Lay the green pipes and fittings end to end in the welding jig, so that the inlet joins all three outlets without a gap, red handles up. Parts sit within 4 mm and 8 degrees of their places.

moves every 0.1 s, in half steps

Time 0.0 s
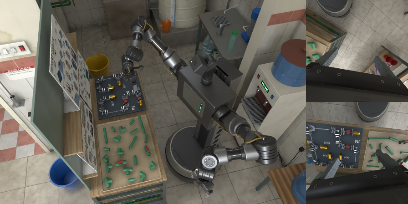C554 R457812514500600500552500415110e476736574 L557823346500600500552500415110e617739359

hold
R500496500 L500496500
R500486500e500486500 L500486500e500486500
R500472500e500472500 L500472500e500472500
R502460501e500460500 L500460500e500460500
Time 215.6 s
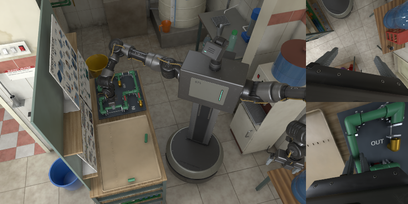C554 R419864504500600500478500598019e439762552 L651787356500600500592500462110e692703402

R502508501
hold
hold
hold
R500504500500498500500
R502510501
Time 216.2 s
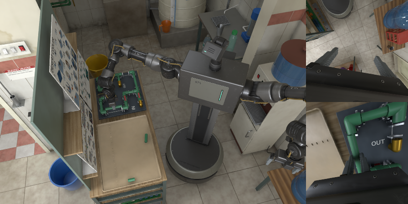C554 R419866505500600500478500598019e438762551 L651787356500600500592500462110e692703402

R502516501
R500522500
R500524500
R500522500
R500518500
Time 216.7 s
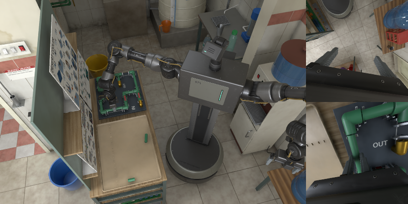C554 R419871505500600500478500597019e437763549 L651787356500600500592500462110e692703402

R500512500
hold
hold
hold
R500500500501500498510
hold
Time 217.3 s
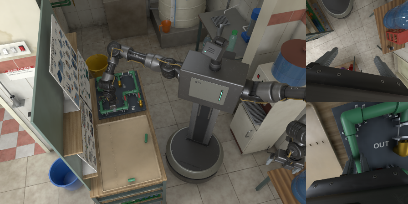C554 R419873505500600500478500597019e436763548 L651787356500600500592500462110e692703402

hold
hold
R502494501
R502482501
R501462498
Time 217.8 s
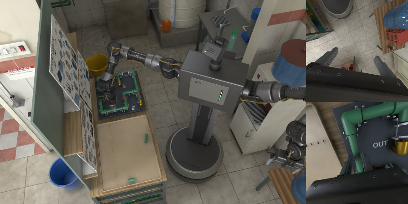C554 R420870505501600500478500597029e437763549 L651787356500600500592500462110e692703402

R503442492e511496526
R507442480499500502500
R511456461
R518474439500500503500
R524490418500500503500
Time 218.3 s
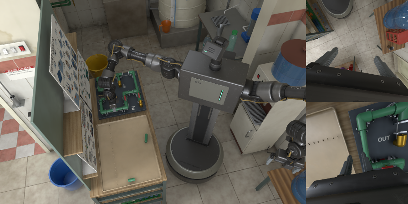C554 R423859494498600499478500597029e437763549 L651787356500600500592500462110e692703402

R527498406500500503500
R529500397499500504500
R532500397499500504500
R532500397499500504500
R532500397498500506500
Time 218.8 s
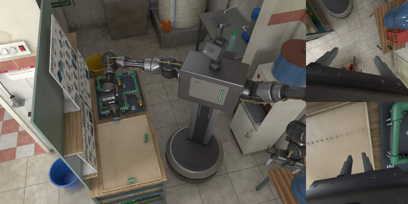C554 R430859467495600499478500597029e428767526 L651787356500600500592500462110e692703402

R531500398e485510396
R532498397498500503500e491506391
R532498397499500504500e498508389
R535500396499500504500e504496384
R532500397498500506500e510480386
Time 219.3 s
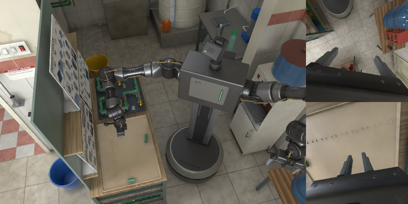C554 R438859439491600498478500598029e426769496 L651787356500600500592500462110e692703402

R531498398498500506500e519472384
R529498400499500504500e527480386
R531498398499500504500e534486391
R531500398498500506500
R531500398
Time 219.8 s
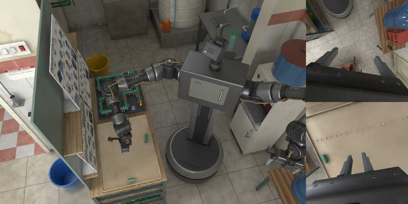C554 R446859412486599497478500598029e434764466 L651787356500600500592500462110e692703402

R532500397496500505500
R532502397498500506500
R532510397498500506500
R530522403
R527536410499500504500
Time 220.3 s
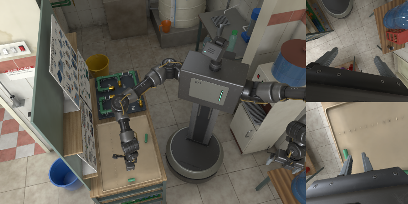C554 R454862384482598496478500598029e449768442 L651787356500600500592500462110e692703402

R523546425498500506500
R516550445
R509542467
R502528487
R500518497
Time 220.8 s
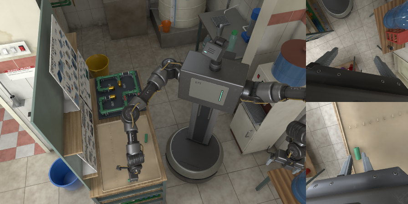C554 R457872373480598496478500598029e463776430 L651787356500600500592500462110e692703402

hold
hold
hold
hold
R498510499
R497522500
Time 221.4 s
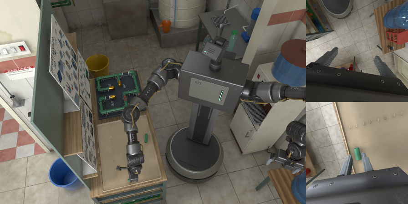C554 R457873373480598496478500598029e464777430 L651787356500600500592500462110e692703402

R497532500
R498532499
R500528500
R502522501
R500512500
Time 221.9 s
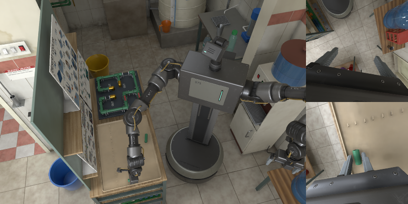C554 R457881373480598496478500598029e466783429 L651787356500600500592500462110e692703402

R500506500
R500504500
hold
hold
R500500500499500502480
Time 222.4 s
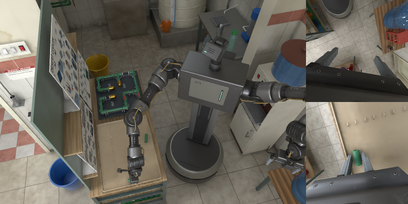C554 R457882373480598496478500598029e467783429 L651787356500600500592500462110e692703402

hold
hold
hold
R500498500
R499486502
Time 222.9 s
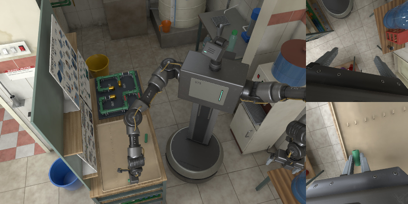C554 R457882373479598495478500598019e467783429 L651787356500600500592500462110e692703402

R499470502
R498446506
R496426515
R488416533501500498500
R479422555
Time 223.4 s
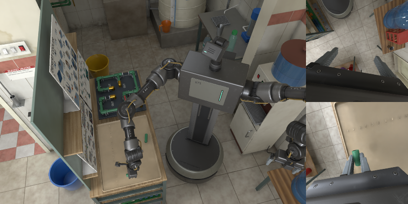C554 R455865378479598495478501598019e458773433 L651787356500600500592500462110e692703402

R473446577
R465468594e428464576
R464488603e436464577
R464498605
R464502605
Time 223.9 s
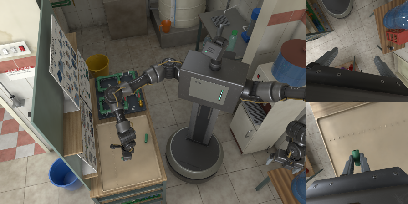C554 R447859404480598495478501598019e440764454 L651787356500600500592500462110e692703402

R461500606
R460500607
R463502604
R464502605
R464500605
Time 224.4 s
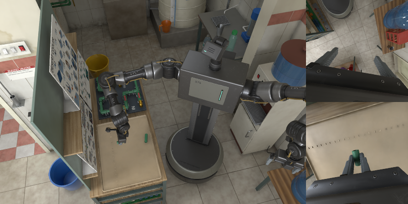C554 R437859432480598495478501598019e429764481 L651787356500600500592500462110e692703402

R463500604
R463500604
R463502604
R464502605
R463500604
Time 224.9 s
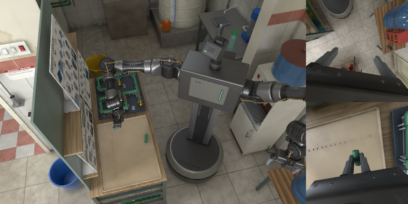C554 R427859460480598495478500598019e426765513 L651787356500600500592500462110e692703402

R463500604
R464500603
R463500604
R463500604e544510612
R463500604e549512606
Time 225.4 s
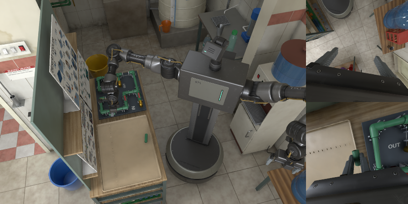C554 R418859488480598495478500598019e435766544 L651787356500600500592500462110e692703402

R464500603e551508595
R463500604e554506588
R464500603
R464500603
R464500603
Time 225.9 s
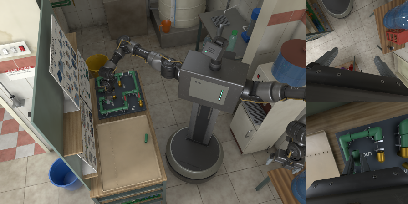C554 R408859516480598495478500598019e449768566 L651787356500600500592500462110e692703402

R466500597e543498547
R472506581e535504536
R478514563
R486524539
R493530520
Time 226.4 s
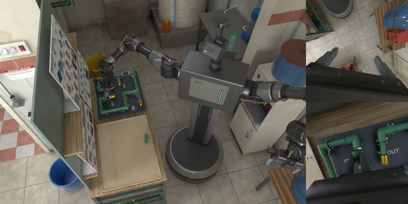C554 R402863534480598495478500598019e457768574 L651787356500600500592500462110e692703402

R495526506
R499518502
hold
hold
hold
R501504498
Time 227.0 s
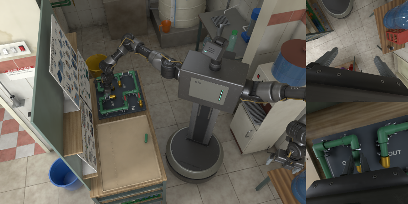C554 R402866534480598495478500598019e456769574 L651787356500600500592500462110e692703402

R500510497
R498516499
R500522500500498500500
R500524500e496516495
R500522500
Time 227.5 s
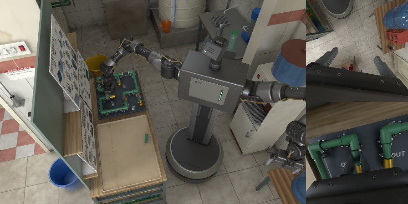C554 R402871534480598495477500597019e455771572 L651787356500600500592500462110e692703402

R502516501
R500510500
R500506500
hold
hold
hold
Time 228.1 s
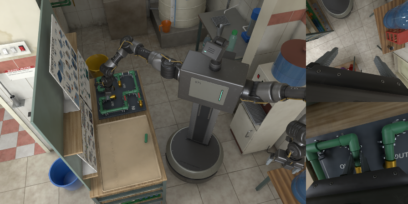C554 R402874534480598495478500597019e455772572 L651787356500600500592500462110e692703402

R502500501500500500510
hold
hold
hold
R500494500
R500482500
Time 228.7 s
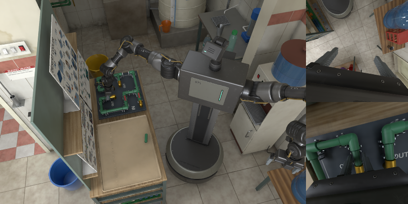C554 R402873534480598495478500597029e455772572 L651787356500600500592500462110e692703402

R501464498
R504444495500498500500
R514440485500494497500e510478513
R525452473499488494500e507488508
R537470460499482494500
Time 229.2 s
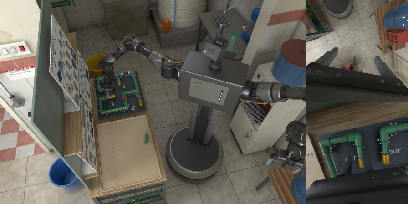C554 R405861531482598494473501596029e457768574 L651787356500600500592500462110e692703402

R549486444499476492500
R560498432498470489500
R565500426498468486500e475502474
R568500426498466486500e469504467
R566500424500466487500e464498461
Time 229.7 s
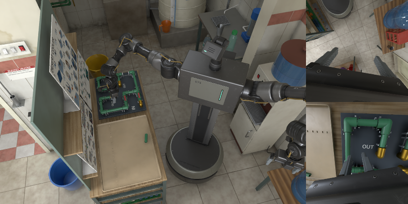C554 R420859513493599489449506586029e452766570 L651787356500600500592500462110e692703402

R568500426502466487500e459500452
R566498424502466487500e456500445
R568500426502464487500e457502441
R568500426502466487500
R568498426502466487500
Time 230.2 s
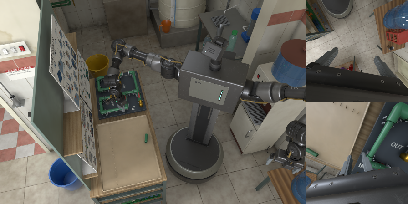C554 R438859493508599491425512565029e440766554 L651787356500600500592500462110e692703402

R566500427504466488500
R566500424504464488500
R566500424507464488500
R566498427507466488500
R566498427507466490500
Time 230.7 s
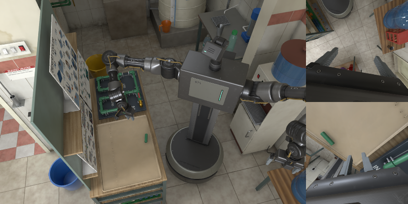C554 R456859473520598501410518539029e428766526 L651787356500600500592500462110e692703402

R566502427507466490500e481498364
R566510427507466490500e492502357
R562520429509466492500
R559534437508468493500
R547540447505476494500
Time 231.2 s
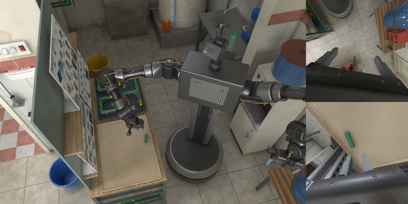C554 R472863454525596516403524511029e427768489 L651787356500600500592500462110e692703402

R535544463504482495500
R521538478502490497500
R510526490500496500500
R502512497500498500500
hold
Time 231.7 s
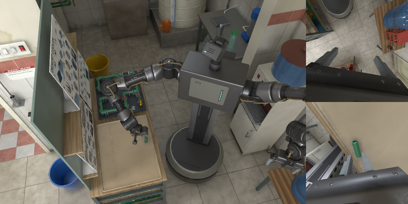C554 R478872448526594520403526502029e430774477 L651787356500600500592500462110e692703402

hold
R500500500
hold
R500506500
R503516500499500502500
R507526500
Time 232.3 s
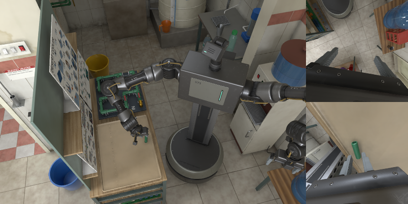C554 R478874448525595520403526502029e431775476 L651787356500600500592500462110e692703402

R507530500
R507530500
R507524500
R504518501
R503512500
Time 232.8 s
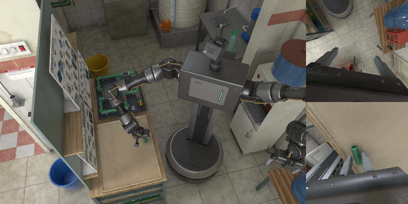C554 R480880448525595520403525502029e432780474 L651787356500600500592500462110e692703402

hold
hold
R500500500498502499480
hold
R500500500500500500500
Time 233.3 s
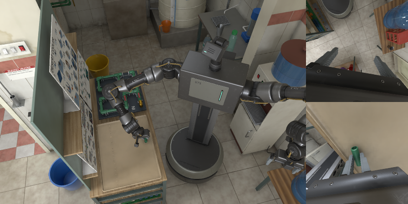C554 R480881448526595519403526503019e432780475 L651787356500600500592500462110e692703402

hold
R500498500
R497486500
R493472502
R484448505
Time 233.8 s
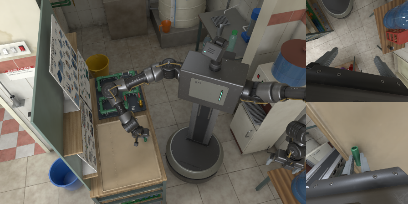C554 R479877448526595519403526502019e431778475 L651787356500600500592500462110e692703402

R475428514502504501500e483450537
R468422533500508503500e479448555
R462428551501512506500e478452576
R460450575502518507500
R459472592503524510500
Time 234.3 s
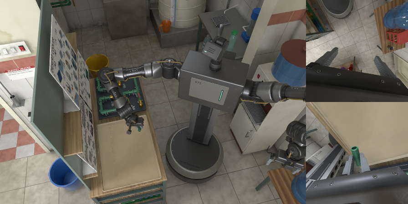C554 R469859461523596517403521514019e426767493 L651787356500600500592500462110e692703402

R462490601503526510500
R464498603503526510500
R464500603504526511500
R464500603504526511500
R467500602504526511500
